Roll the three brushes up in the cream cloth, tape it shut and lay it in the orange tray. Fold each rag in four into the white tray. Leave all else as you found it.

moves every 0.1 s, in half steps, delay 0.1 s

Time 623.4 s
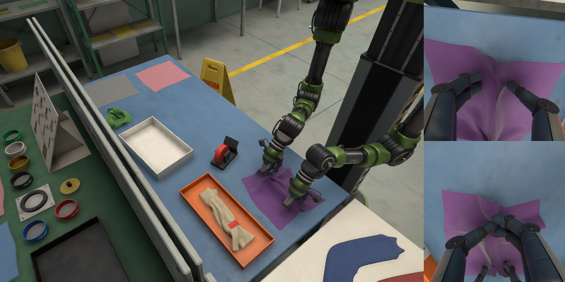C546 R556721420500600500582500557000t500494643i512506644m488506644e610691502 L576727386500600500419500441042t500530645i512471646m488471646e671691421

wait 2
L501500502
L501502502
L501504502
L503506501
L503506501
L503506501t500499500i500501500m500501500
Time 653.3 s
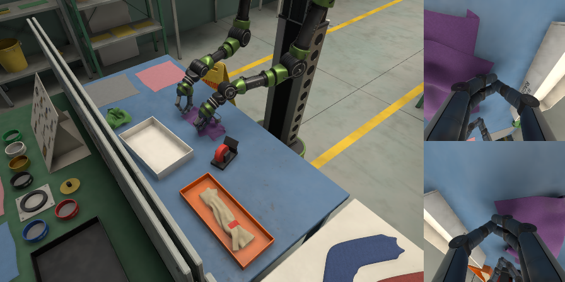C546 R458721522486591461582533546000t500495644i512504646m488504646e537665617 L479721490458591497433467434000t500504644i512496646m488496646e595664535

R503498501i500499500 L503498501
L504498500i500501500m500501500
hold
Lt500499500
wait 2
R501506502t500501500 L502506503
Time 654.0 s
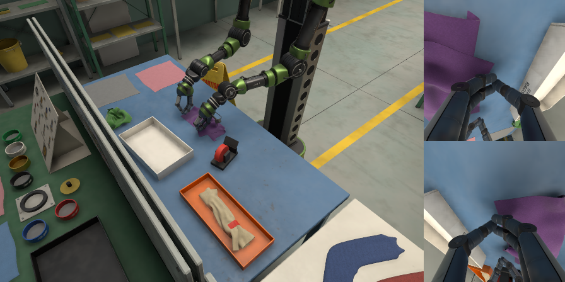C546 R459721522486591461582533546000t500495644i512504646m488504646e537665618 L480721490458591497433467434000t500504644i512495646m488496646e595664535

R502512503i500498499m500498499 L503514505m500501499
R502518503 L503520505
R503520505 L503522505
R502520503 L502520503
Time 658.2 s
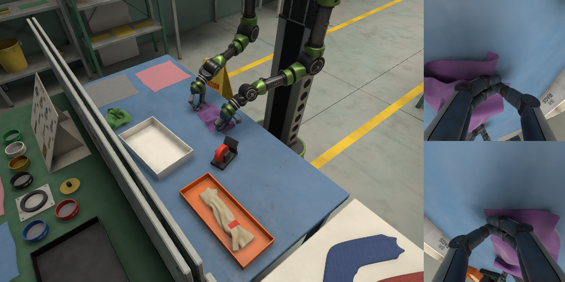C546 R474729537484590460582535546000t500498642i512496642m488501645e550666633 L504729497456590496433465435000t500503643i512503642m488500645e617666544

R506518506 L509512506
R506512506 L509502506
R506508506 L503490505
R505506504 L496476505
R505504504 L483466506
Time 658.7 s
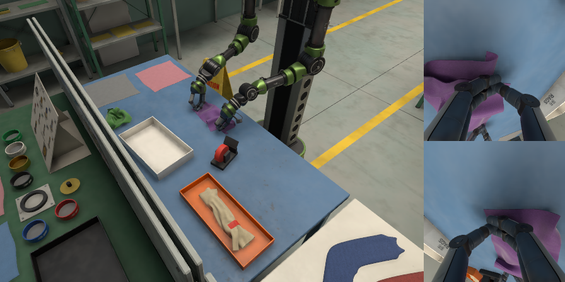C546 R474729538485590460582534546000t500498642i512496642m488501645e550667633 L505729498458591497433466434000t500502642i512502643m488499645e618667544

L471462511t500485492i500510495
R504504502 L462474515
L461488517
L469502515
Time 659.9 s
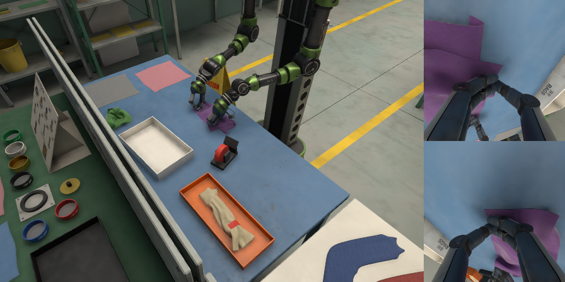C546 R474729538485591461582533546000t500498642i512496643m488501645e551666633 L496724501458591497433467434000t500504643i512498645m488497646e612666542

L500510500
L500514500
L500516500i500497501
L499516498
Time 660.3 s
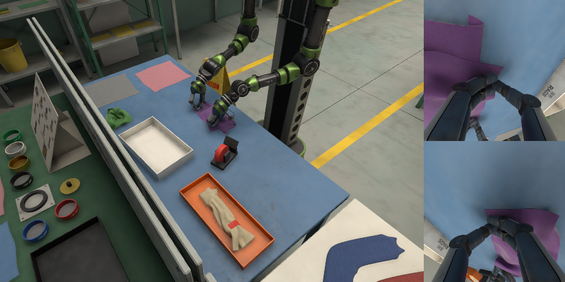C546 R474729538485591461582533546000t500498642i512496643m488501645e551666633 L495726501458591497433467434000t500504643i512497645m488497646e611666541

L500514500
L502512499t500494497i500504498m500505498
L503510501t500487493i500509496m500511495
L503510501t500483491i500511494m500513493
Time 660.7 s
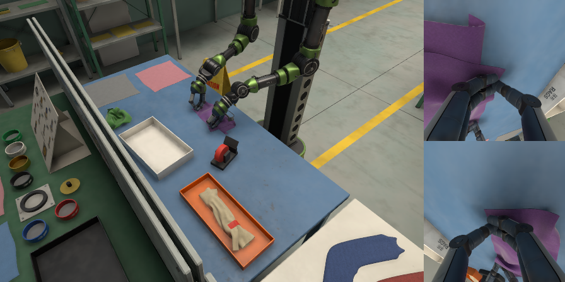C546 R475729538485591461582533546000t500498642i512496643m488501645e551666633 L495728501458591497433466434000t500504643i512498644m488497645e611666541

Li500510495
hold
Li500510496
L504506500
L507506496t500485493m500512494
L512506493
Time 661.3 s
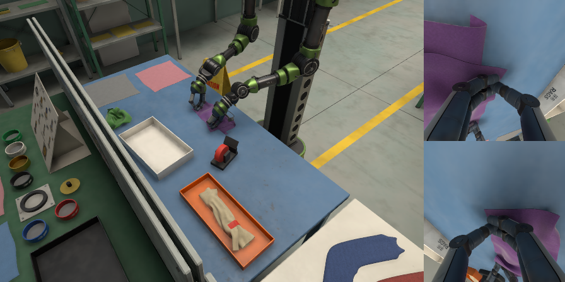C546 R475729538485591461582533546000t500498642i512496643m488501645e550666633 L495728501458591497433466434000t500502642i512500643m488499645e611666541

L518506491t500485492
L524506489
L527506487
L531506485
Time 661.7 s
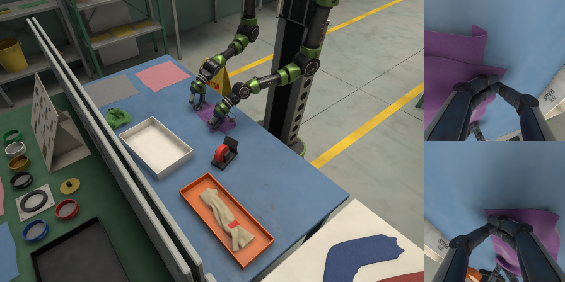C546 R474729538486591461582533546000t500498642i512496643m488501645e550666633 L497728499458591497433466434000t500501642i512500643m488499645e612666542

L534506486
L532506487
L530506488
L525506491
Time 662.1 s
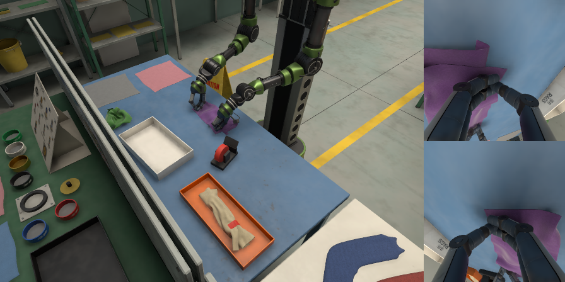C546 R475729538486591461582533546000t500498642i512496643m488501645e550666633 L502728497457590497433466434000t500501642i512500643m488499645e615666543

L520506494
L515506498
hold
hold
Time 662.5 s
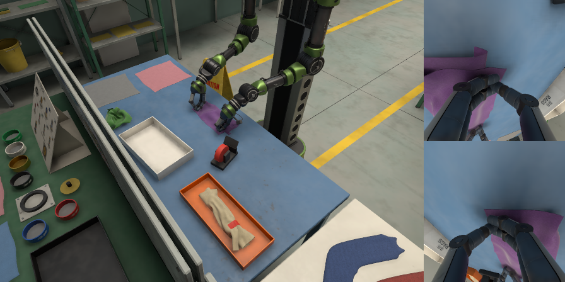C546 R475729538485591461582533546000t500498642i512496643m488501645e550666633 L505728495458590497433466434000t500501642i512500644m488499645e617666544

hold
R506504506 L507506503
R510504508 L511506507
R516504514 L520506513
R523504518 L526506519
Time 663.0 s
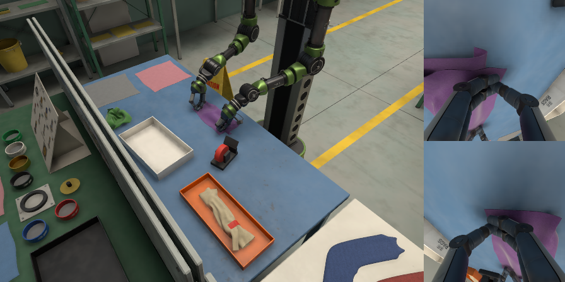C546 R475729538486591461582533546000t500498642i512496643m488501645e551666634 L506728495458591497433466434000t500501642i512501643m488499645e618666544

R530504526 L534506524
R537504529 L539506528
R542504533 L544506532
R544504536 L547506534
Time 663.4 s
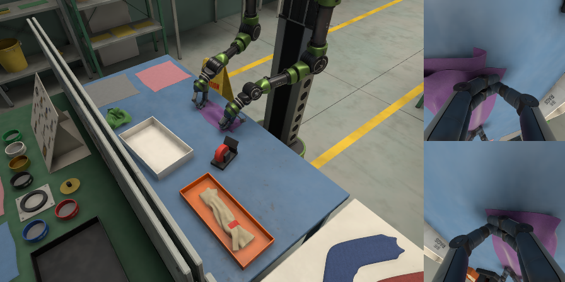C546 R479729542485591461582533546000t500498642i512496643m488501645e554666638 L510728499458590497433466434000t500501642i512501643m488499645e623666546

R548504538 L550506537
R550504537 L550506537
R550504537t500515492 L551506539
R550504537 L551506536
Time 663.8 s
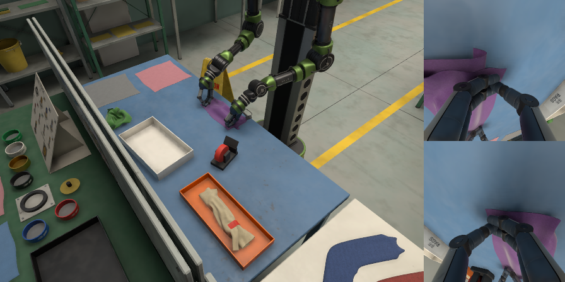C546 R486729548485591461582533546000t500498642i512497643m488501645e559665645 L518728504458591497433466434000t500501642i512501643m488499645e631665549

R549504536 L551506536
R549504536 L550506537
R547504534 L549506536
R547506534 L547506534
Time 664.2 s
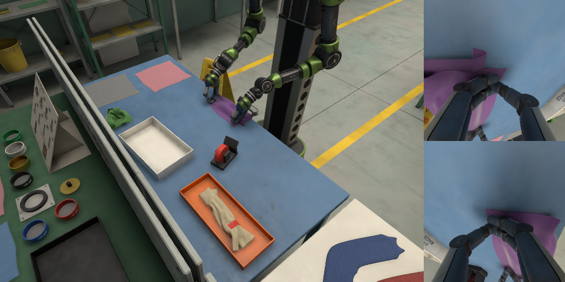C546 R493729553486591461582533546000t500498643i512497643m488501645e563663653 L525728510458590497433466434000t500501642i512501643m488499645e640663551

R543506530 L544506532
R539504528 L540506529
R532504525 L535506525
R527504521 L529506520
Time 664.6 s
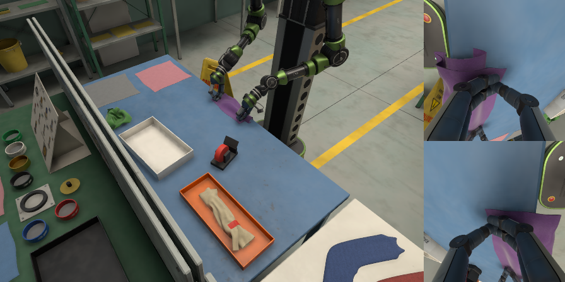C546 R501729558485591461582533546000t500498643i512496643m488501645e566660661 L532728515458590497433466434000t500501642i512501643m488499645e648660552

R521504515 L521506515
R515506512 L516506511
R509506506 L510506508
hold
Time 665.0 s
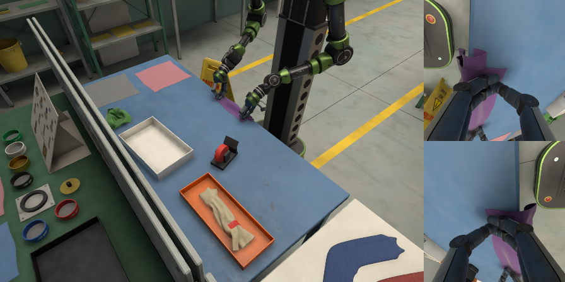C546 R505729562486591461582533546000t500498643i512496643m488501645e566658665 L537728519458590497433466434000t500501642i512501643m488499645e652658552

hold
hold
hold
hold
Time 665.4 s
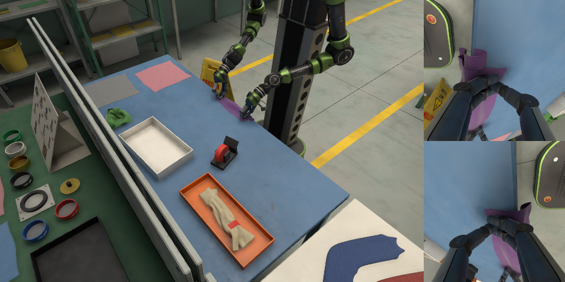C546 R506729562486591461582533546000t500498643i512496643m488501645e566658665 L537728519458591497433466434000t500501642i512501643m488499645e652658552

hold
hold
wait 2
R504504502 L507506503
R508504505 L509506506
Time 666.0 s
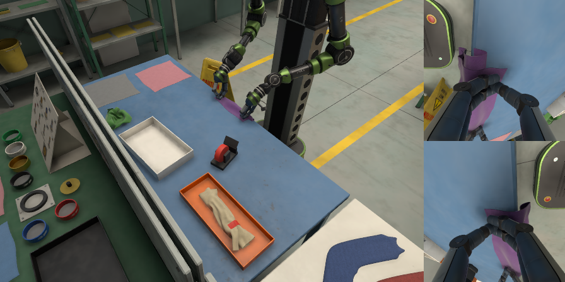C546 R506729562486591461582533546000t500498643i512496643m488501645e566658665 L537728519458591497433466434000t500501642i512501643m488499645e652658552

R513504509 L513506509
R515504512 L516506511
R517504513 L519506512
R517504513 L519506512
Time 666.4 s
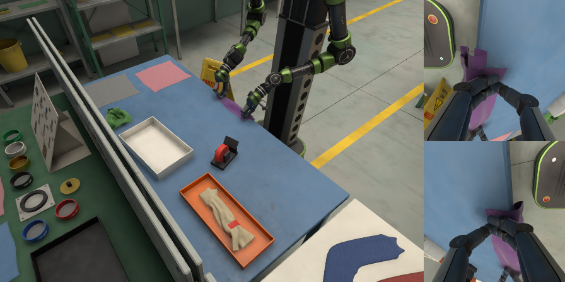C546 R508729564486591461582533546000t500498643i512496643m488501645e566657667 L539728520458590497433466434000t500501642i512501643m488499645e654657551

R516504511 L516506511
R514504510 L515506509
L511506507
hold
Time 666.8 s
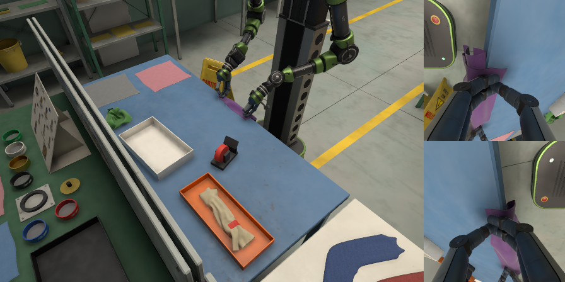C546 R510729565486591461582533546000t500498643i512497643m488501645e566656670 L541728522458590497433466434000t500501642i512501643m488499645e657656550

hold
hold
hold
hold
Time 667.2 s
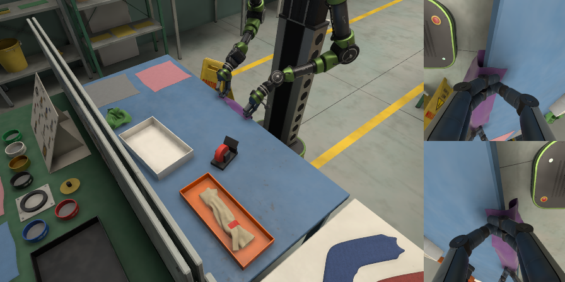C546 R510729566486591461582533546000t500498643i512497643m488501645e566656670 L542728522458591497433466434000t500501642i512501643m488499645e657656550

hold
hold
hold
hold
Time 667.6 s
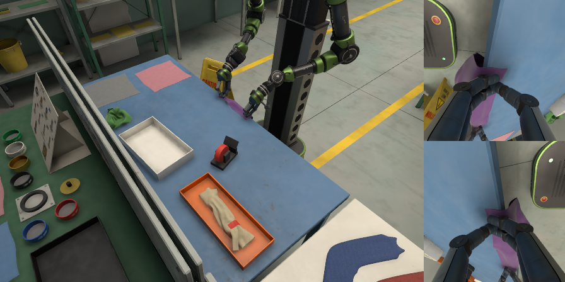C546 R510729566486591461582533546000t500498643i512497643m488501645e566656670 L542728523458591497433466434000t500501642i512501643m488499645e657656550

hold
hold
hold
hold
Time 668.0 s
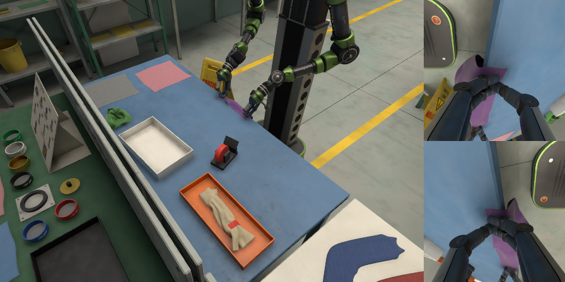C546 R510729566486591461582533546000t500498643i512497643m488501645e566656670 L542728523458591497433466434000t500501642i512501643m488499645e657656550

hold
hold
hold
hold
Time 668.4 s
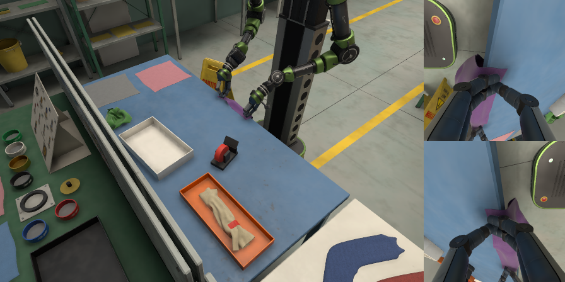C546 R510729566486591461582533546000t500498643i512497643m488501645e566656670 L542728522458591497433466434000t500501642i512501643m488499645e657656550

hold
hold
hold
hold
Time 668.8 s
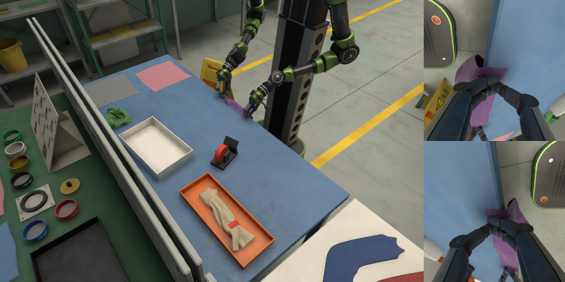C546 R510729566486591461582533546000t500498643i512497643m488501645e566656670 L542728523458591497433466434000t500501642i512501643m488499645e657656550

hold
hold
R502506499495500496500 L501506502
R502506499491500494500 L500506504
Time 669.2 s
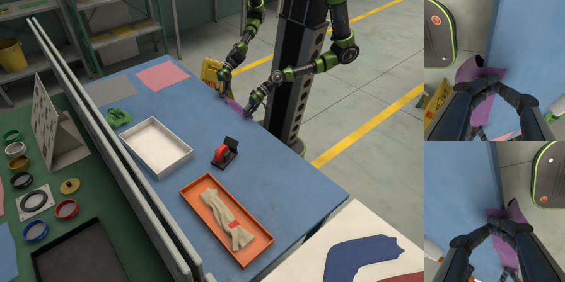C546 R510729566486591460582533546000t500498643i512497643m488501645e566656670 L542728523458591497433466434000t500501642i512501643m488499645e657656550

R503506498486500490500 L499506506
R505506497484500486500 L497506507
R505506497481500486500 L495506508
R504506495481500486500 L496506509
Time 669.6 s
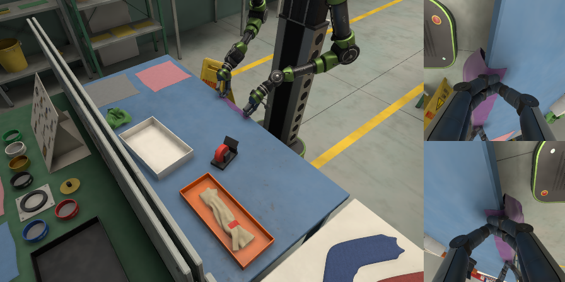C546 R511729565490589455584532544000t500498643i512496643m488501645e569655670 L542728523458591497433466434000t500501642i512501643m488499645e657656549

R504506495483500487500 L495506508
R502506496486500490500 L497506507
R501508497490500492500
R500508500i500493496
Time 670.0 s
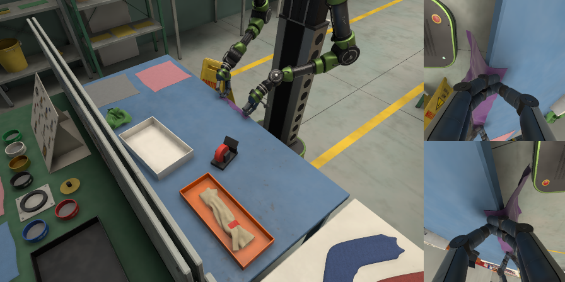C546 R512728564496584446586530541000t500498643i512496643m488501645e573655668 L541728525458591497433466434000t500501642i512501643m488499645e657656548

hold
hold
hold
hold
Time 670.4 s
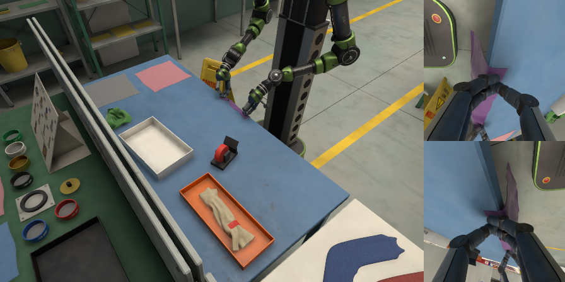C546 R512728564497583444586530540000t500498643i512496642m488501645e574655668 L541728525458591497433466434000t500501642i512501643m488499645e657656547

hold
hold
R494508499503500501500 L498506497
R488508496507500503500 L495506492
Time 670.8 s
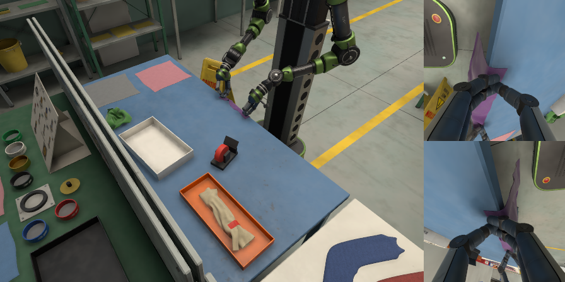C546 R512728564497583444586530540000t500498643i512496642m488501645e574655668 L541728525458591497433466434000t500501642i512501643m488499645e657656547

R481508493508500505500 L491506486
R476508489509500504500 L487506482
R472508485508500505500 L482506478
R465508482509500506500 L477506474
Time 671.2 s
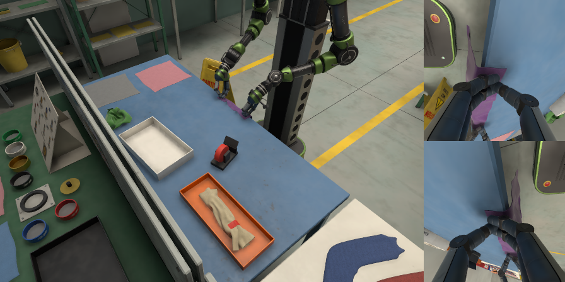C546 R509728563495585447586531542000t500498642i512497643m488501645e573656666 L539728523458591497433466434000t500501642i512500643m488499645e656657549

R460508478509500506500 L472506470
R456508476509500504500 L465506468
R452508473509500504500 L464506466
R450508470508500505500 L460506464
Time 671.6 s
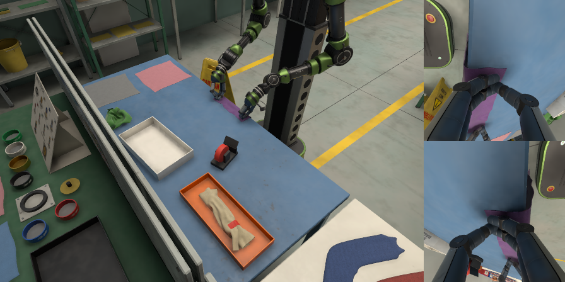C546 R503728560492587451585532543000t500498642i512497643m488501645e570659661 L535728518458591497433466434000t500501642i512500643m488499645e651659551

R449508468509500506500 L458506463
R450508465509500506500 L455506462
R451506464508500505500 L453506463
R450506463508500505500 L453506463
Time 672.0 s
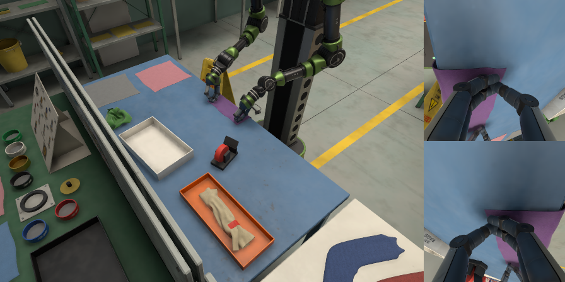C546 R494729554489589456583533545000t500498642i512497643m488501645e566662654 L528728512458591497433466434000t500501642i512500643m488499645e643662552

R452506462508500505500 L451506464
R453506463508500505500 L451506464
R453506463507500503500 L451506464
R451506464 L453506463
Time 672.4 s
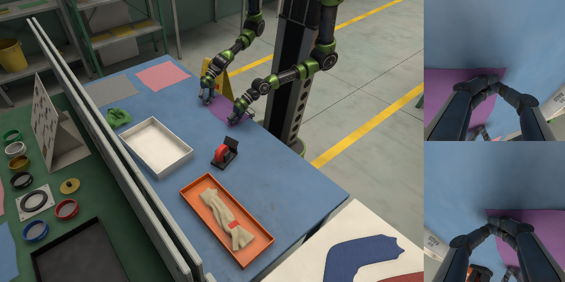C546 R487729549486590459582533546000t500498642i512497643m488501645e560664646 L521728507458591497433466434000t500501642i512500643m488499645e634664550

R453506466 L454506465
R454506468 L455506467
R457506470 L459506469
R460506471 L460506471
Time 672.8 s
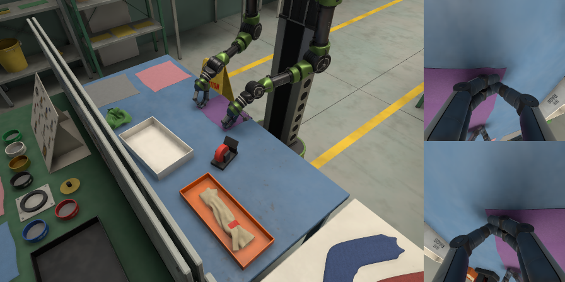C546 R479729543486591460582533546000t500498642i512497643m488501645e555666639 L512728500458591497433466434000t500501642i512500643m488499645e626666547

R463506471 L464506473
R465506475 L465506475
R469506477 L470506479
R474506481 L474506481
